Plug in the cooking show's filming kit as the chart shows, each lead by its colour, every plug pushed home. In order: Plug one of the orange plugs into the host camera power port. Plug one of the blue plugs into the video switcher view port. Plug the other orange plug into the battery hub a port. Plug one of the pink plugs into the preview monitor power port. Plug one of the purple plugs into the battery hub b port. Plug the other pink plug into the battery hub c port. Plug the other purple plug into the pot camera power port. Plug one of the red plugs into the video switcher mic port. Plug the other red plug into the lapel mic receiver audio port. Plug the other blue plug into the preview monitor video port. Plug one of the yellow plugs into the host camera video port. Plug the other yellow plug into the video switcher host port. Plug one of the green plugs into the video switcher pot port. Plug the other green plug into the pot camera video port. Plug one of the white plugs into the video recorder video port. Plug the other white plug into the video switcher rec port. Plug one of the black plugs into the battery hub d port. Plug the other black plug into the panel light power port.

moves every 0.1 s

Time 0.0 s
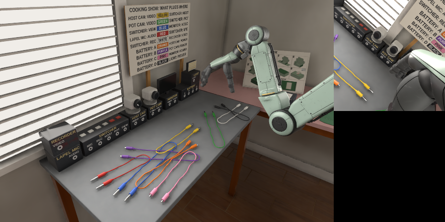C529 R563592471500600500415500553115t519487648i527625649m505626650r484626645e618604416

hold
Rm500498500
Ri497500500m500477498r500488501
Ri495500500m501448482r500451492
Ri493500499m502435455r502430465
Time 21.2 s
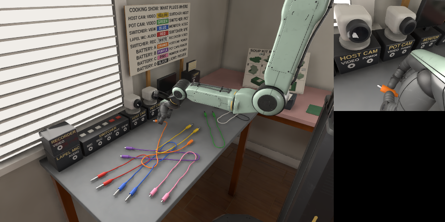C529 R495645477465593488499512599000t523543628i524569631m508555575r486552567e590576406

R487505509501525501500
R488508508501526500500
R489511508500526500500
R490512507500526499500
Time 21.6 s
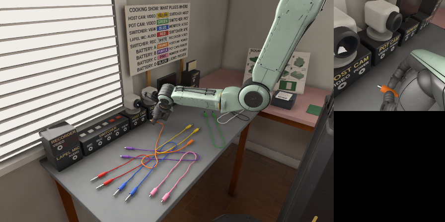C529 R490648482462592503537512592000t523543628i524569631m508555575r486552567e578574412

R490512506500524499500
R490511506500518500500
R492509506501511499500
R494505505501505499500t503519489i504481487
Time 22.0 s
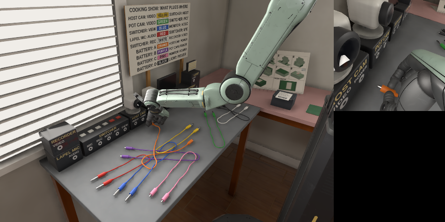C529 R486653485465593515562511578000t523543628i524569631m508555575r486552567e564570417

Rt503517490i504483489
Rt502515492i503485490
Rt502511494i502489493m500500499r500501499
Rt501509496i501490494r500500499
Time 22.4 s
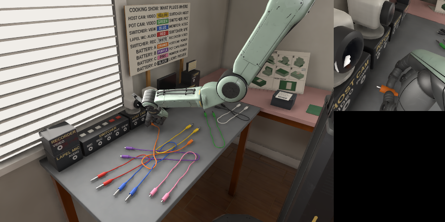C529 R485654486466593515563510577000t523543628i528569631m508555575r486552567e562569418

hold
Rm500500501r500499501
hold
hold
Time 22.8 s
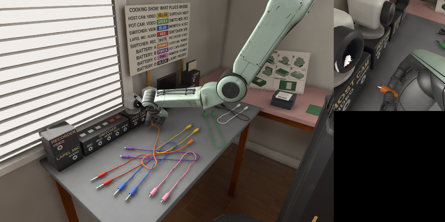C529 R485654486466593515563510577000t523543628i524569631m508555575r486552567e562569418

R499499502
R492498509498499498500
R485497515497497497500
R486498513498497497500t502510495
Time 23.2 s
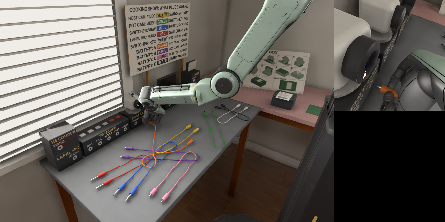C529 R481653490468594512561511579000t523543629i524569631m508555575r486552567e557567421

R492500507t502513493i503487492
R496499504500500500500t502512494
R497498502t502509495i502490494
R497499502
